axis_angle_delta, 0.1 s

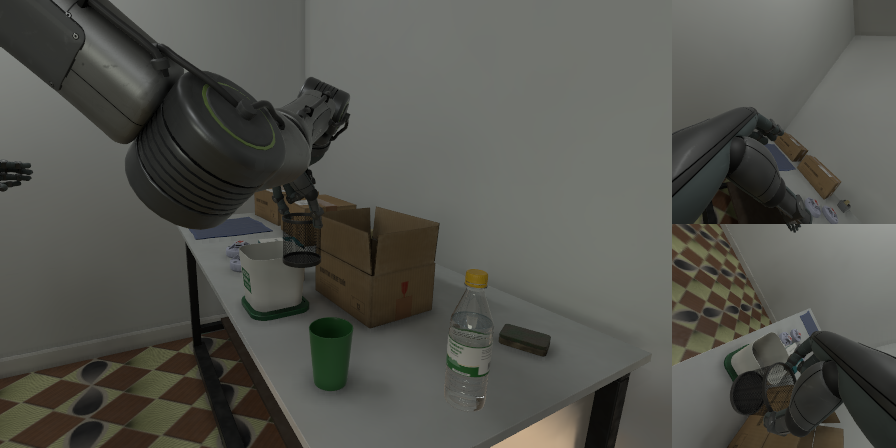R 651 -460 246, 30 -15 -94, 45 90 0, 49, tips 18 10 148, 18 101 149, 8 53 75, -12 50 67, -26 50 61. L 663 364 291, 56 -81 -17, -82 -50 -29, 114, tips 18 13 147, 25 -124 148, 5 -124 149, -15 -125 145, -33 -123 122. Camera -63 -742 407, 94 27 -22, 28 -96 2

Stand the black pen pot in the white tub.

right position: 4.0 5.4 1.5; rotation: 0.00 0.01 1.00 13.0; gripper: 3.4; thumb: 0.0 1.2 -0.1; index: 0.1 -1.1 -0.1; middle: 0.0 0.0 0.1; ring: 0.0 0.0 0.0; little: 0.1 -0.1 0.0
left position: 0.0 0.0 0.0; rotation: -0.53 -0.69 -0.50 0.1
